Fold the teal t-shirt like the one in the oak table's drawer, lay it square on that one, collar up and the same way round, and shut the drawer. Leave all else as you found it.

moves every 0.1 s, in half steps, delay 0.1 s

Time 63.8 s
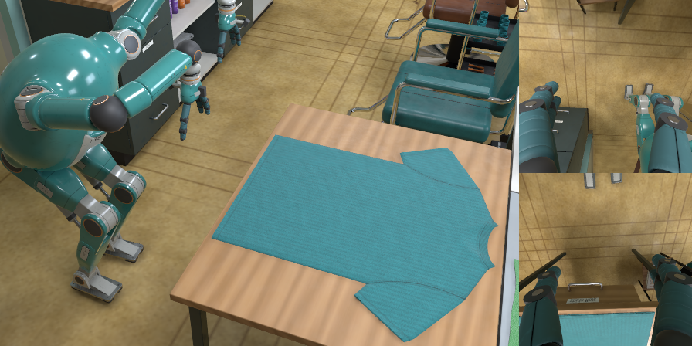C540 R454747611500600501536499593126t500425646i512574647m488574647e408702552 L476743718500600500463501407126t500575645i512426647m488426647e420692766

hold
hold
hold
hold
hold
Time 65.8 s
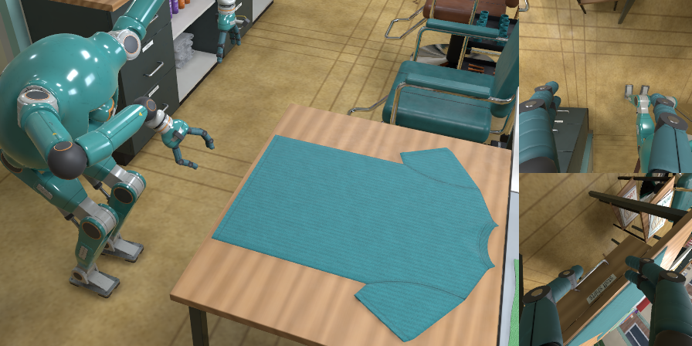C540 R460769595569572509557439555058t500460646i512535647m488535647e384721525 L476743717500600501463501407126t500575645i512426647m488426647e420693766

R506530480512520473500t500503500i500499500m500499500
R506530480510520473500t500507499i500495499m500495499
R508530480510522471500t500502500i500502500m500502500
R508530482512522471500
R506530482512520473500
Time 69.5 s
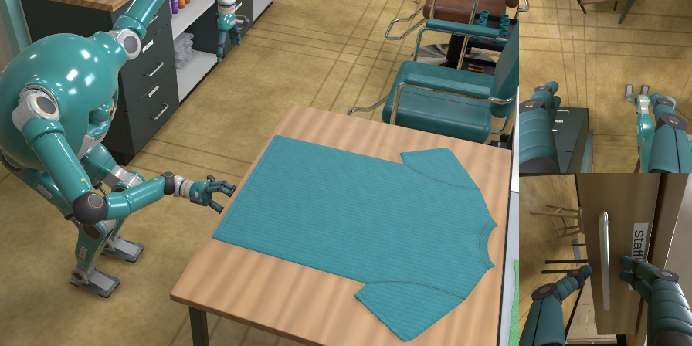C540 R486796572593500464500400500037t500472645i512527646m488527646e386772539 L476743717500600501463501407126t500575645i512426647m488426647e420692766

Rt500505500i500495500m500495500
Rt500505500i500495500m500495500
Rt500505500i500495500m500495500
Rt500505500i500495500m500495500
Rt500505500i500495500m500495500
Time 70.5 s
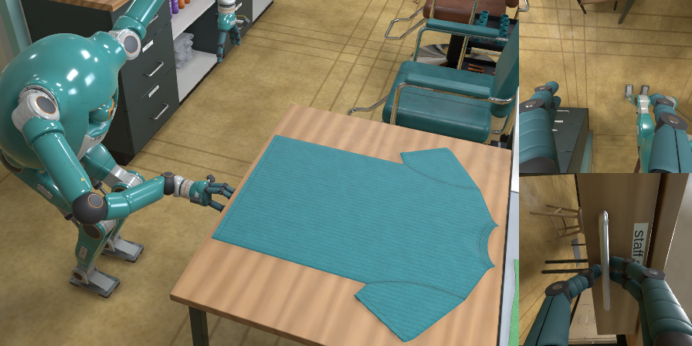C540 R486796572593500464500400500007t500488645i512512647m488512647e386772539 L476743717500600501463501407126t500575645i512426647m488426647e420692766

Rt500505500i500495500m500495500
Rt500505500i500495500m500495500
Rt500501500i500499500m500499500
Rt500506497i500496498m500496498
Rt500515491i500490494m500490494
Rt500523485i500483490m500483490
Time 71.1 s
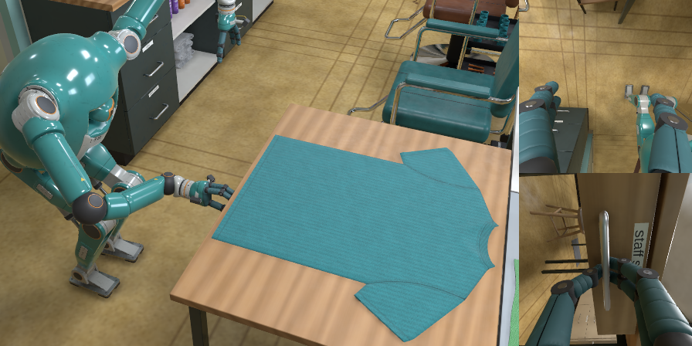C540 R486796572593500464500400500000t500493646i512506646m488506646e386772539 L476743717500600501463501407126t500575645i512426647m488426647e420692766

Rt500523485i500484491m500483491
R497496503
Rt500521488i500486493
R491496506m500486493
R485496507
R479496509
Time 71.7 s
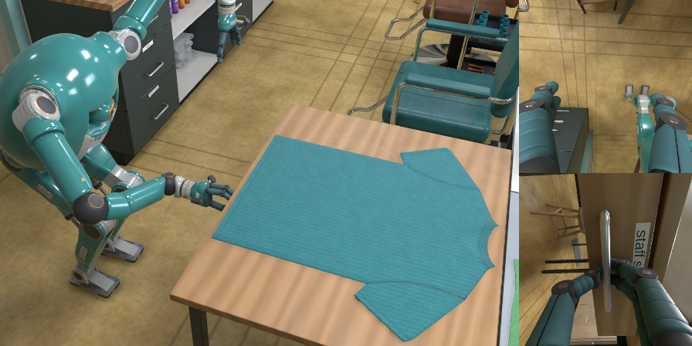C540 R487796572593500463501400500000t500496643i512503644m488503644e386772539 L476743717500600501463501407126t500575645i512426647m488426647e420692766

R472496512t500522486i500484492m500484492
R467496516
R463496516
R457496518
R453496521
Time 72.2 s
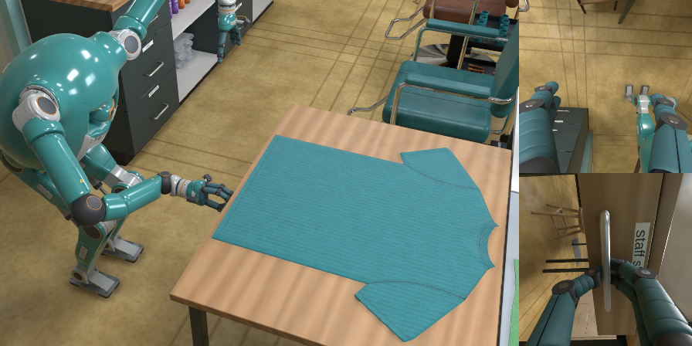C540 R483796574593500463501400500000t500496644i512503645m488503645e384773539 L476743717500600501463501407126t500575645i512426647m488426647e420692766

R447496522t500523486i500484491m500483491e486506493
R444496525e484506493
R444496525e483510496
R444498525e481512498
R444498525e481512498
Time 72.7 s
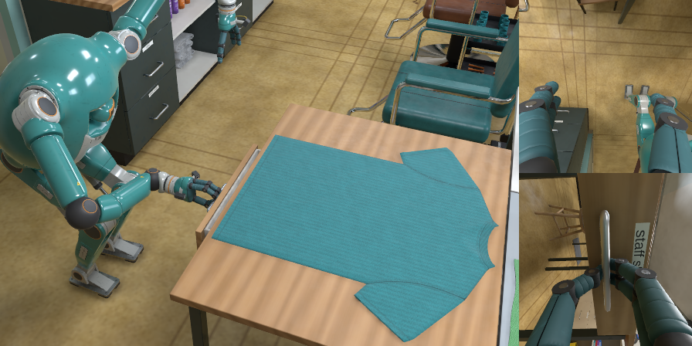C540 R473796578593500463501400500000t500495644i512502645m488502645e380775537 L476743717500600501463501407126t500575645i512426647m488426647e420692766

R442498525e481514498
R442498525e482514500
R442496525e482514502
R444496525e482516502
R444498525e484518503
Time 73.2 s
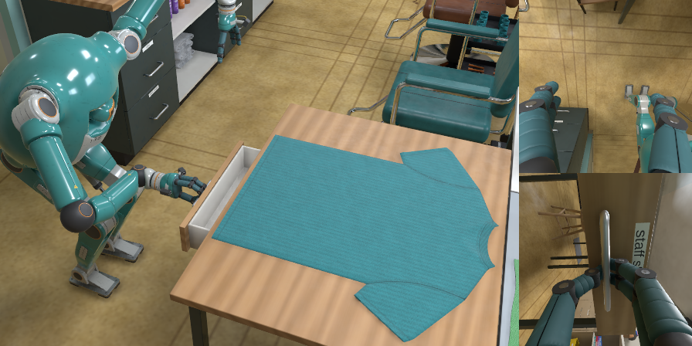C540 R460796583593500463501400500000t500495644i512502645m488502645e376779537 L476743717500600501463501407126t500575645i512426647m488426647e420692766

R442498525e484516503
R442498525
R442498525
R442498527e472528510
R442498527e460536513
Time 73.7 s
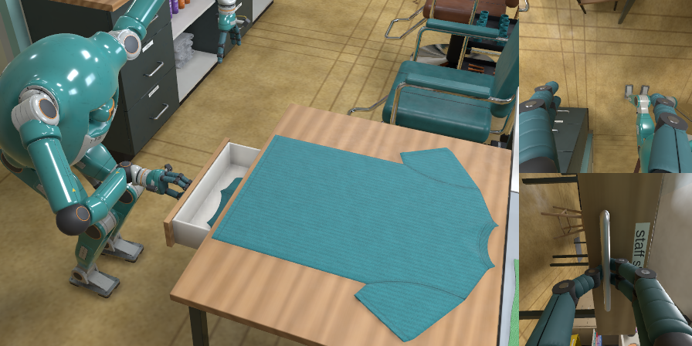C540 R449796587593500463500400500000t500496644i512503645m488503645e372782538 L476743717500600501463501407126t500575645i512426647m488426647e420692766

R442498525e452540515
R444498525e449538517
R444498527e447538520
R442498527e445536520
R444498525e447534520
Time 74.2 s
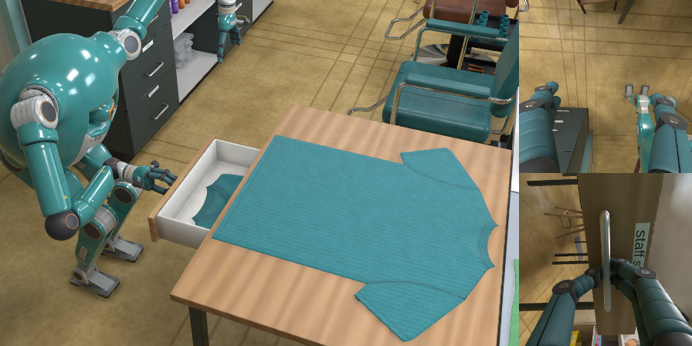C540 R438796591593500463500400500000t500496644i512503645m488503645e361790541 L476743717500600501463501407126t500575645i512426647m488426647e420692766

R461498519e464522514
hold
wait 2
R488498509
R484498510
R478498513
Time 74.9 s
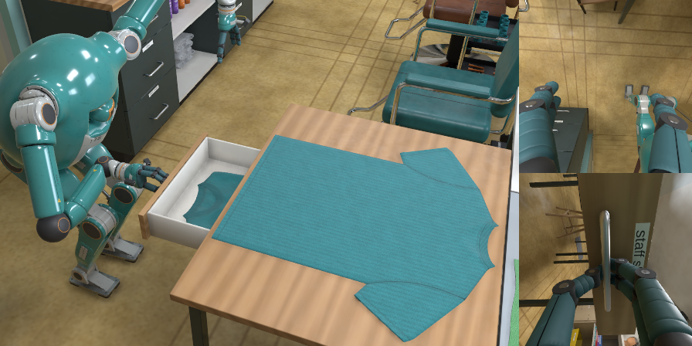C540 R432796593593500463500400500000t500496644i512503645m488503645e354795544 L476743717500600501463501407126t500575645i512426647m488426647e420692766

R476498513
R474498514
R474498514e479512509
R476498513e476512511
R476498513e476512511
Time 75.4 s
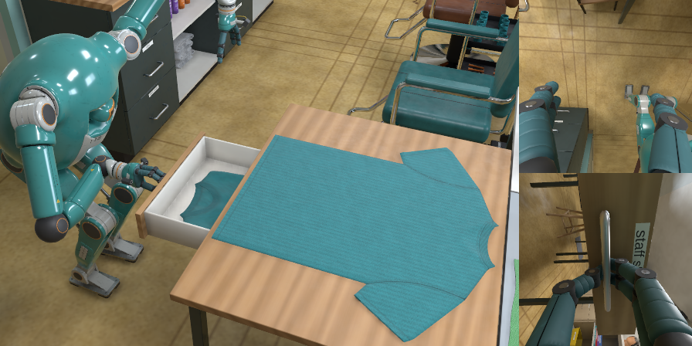C540 R429796594593500463500400501000t500496644i512503645m488503645e351796545 L476743717500600501463501407126t500575645i512426647m488426647e420692766

R476498513e476512511
R476498513e478512511
R476498513
R476498513
R476498513
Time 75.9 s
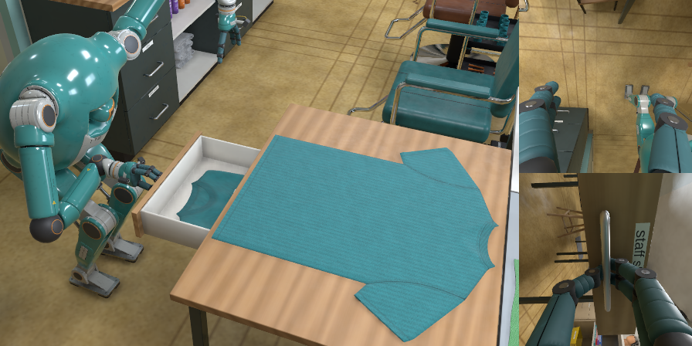C540 R426796595593500463500400501000t500496644i512503645m488503645e348798546 L476743717500600501463501407126t500575645i512426647m488426647e420693766

R474498514
R474498514
R476498513
R476498513
R476498513
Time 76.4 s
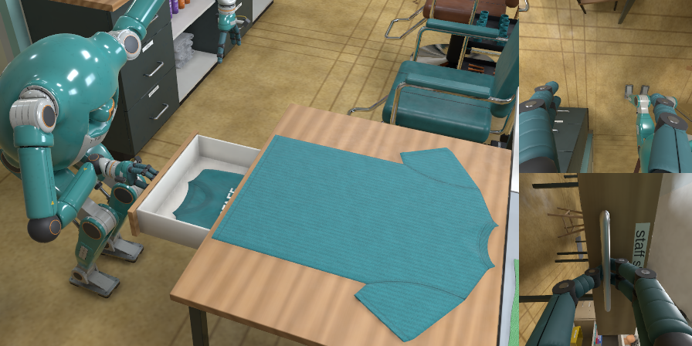C540 R423796597593500463500400500000t500496644i512503645m488503645e346799547 L476743717500600501463501407126t500575645i512426647m488426647e420692766

R476498513
R476498513
R476498513
R476498513
R474498514
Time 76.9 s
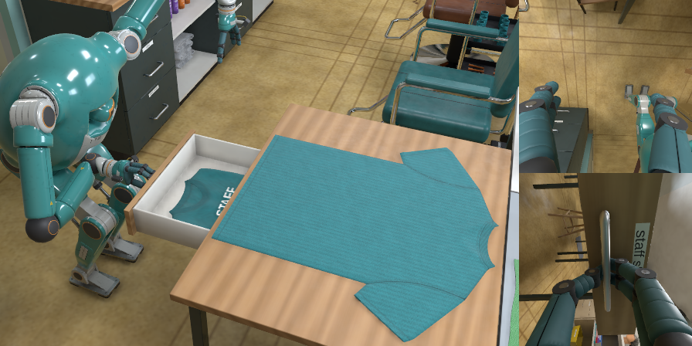C540 R420796598593500463500400501000t500496644i512503645m488503645e343799548 L476743717500600501463501407126t500575645i512426647m488426647e420692766

R474498514
R476498513e476508511
R476498513e472508512
R476498513e474508512
R476498513e474508512
